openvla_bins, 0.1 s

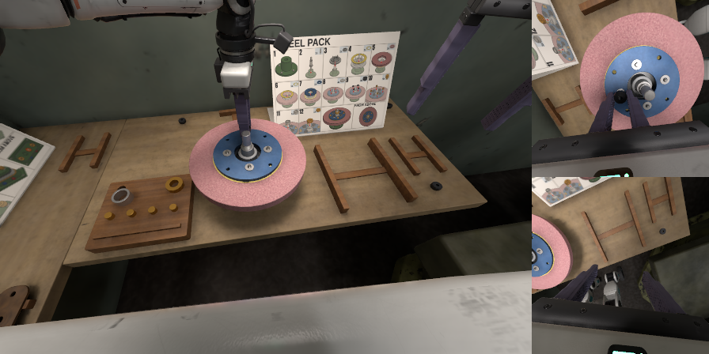R 290 -101 296, 0 59 81, 93 29 -21, 96. L -52 -128 488, 0 59 81, -3 81 -59, 27. Base. Head -5 54. Camera 481, 0 -59 -81

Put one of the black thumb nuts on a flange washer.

128 128 128 128 128 128 192 128 129 130 128 129 127 0 128 128 128 128 128
